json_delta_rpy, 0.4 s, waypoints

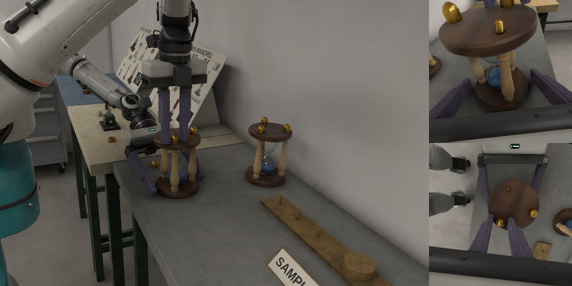R 424 -51 153, 0 0 -100, 100 -5 0, 32. L 448 -21 19, 7 -86 -50, -100 -9 0, 128. Base. Camera 65 -721 453, 53 76 -38, 83 -56 4

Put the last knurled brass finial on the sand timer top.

{"right": {"position": {"x": 6.1, "y": -22.4, "z": 30.0}, "rotation": {"roll": 6.4, "pitch": -0.6, "yaw": -1.0}, "grip": 0.56}, "left": {"position": {"x": -3.3, "y": 44.4, "z": 25.7}, "rotation": {"roll": 0.0, "pitch": 0.0, "yaw": 0.1}}}
